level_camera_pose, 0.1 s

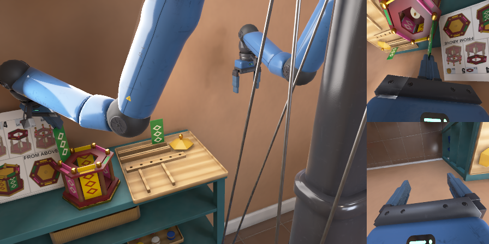R 247 432 1179, 0 100 0, -91 0 -42, 94. L -415 387 812, 7 87 50, -99 0 14, 2. Base. Camera 1450, -2 44 90, 100 5 0
R562608545500600500409500458094 L396597453507587550401500514002 B500500500

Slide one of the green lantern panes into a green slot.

L396599453507587550401500514000
